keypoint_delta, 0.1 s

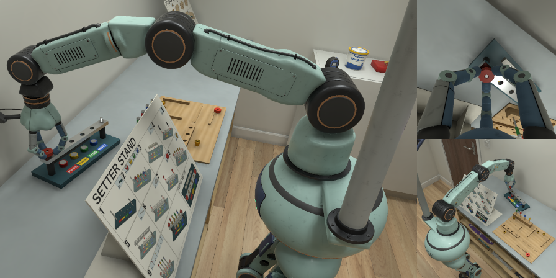R -387 588 754, -1 100 1, 19 -1 98, 24, tips 0 -20 145, 17 9 146, -18 10 146. Base. Camera 688, 6 56 83, 99 -10 0

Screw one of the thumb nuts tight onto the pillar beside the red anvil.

R499499501491500518509500479t500508497i488495495m511494494 B500500500
